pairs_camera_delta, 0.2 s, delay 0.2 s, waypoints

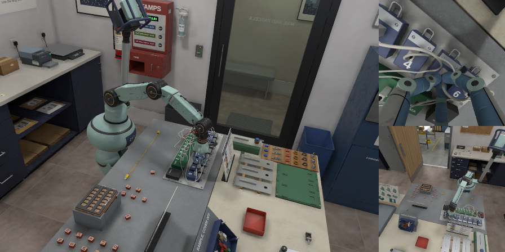R 60 213 1682, -8 85 52, -17 51 -85, 3, tips 0 -9 146, 9 4 146, -9 4 145. Base. Camera 2023, 8 -85 -53

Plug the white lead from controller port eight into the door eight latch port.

position x=-2 y=+11 z=+7 rotation rx=+0.1 ry=-0.3 rz=+0.0 grip=-3 thumb thumb_x=+0 thumb_y=+1 thumb_z=-1 index index_x=-4 index_y=+0 index_z=-1 middle middle_x=+3 middle_y=+0 middle_z=-1 | base forward=-1 left=+0 turn_left=+0.0
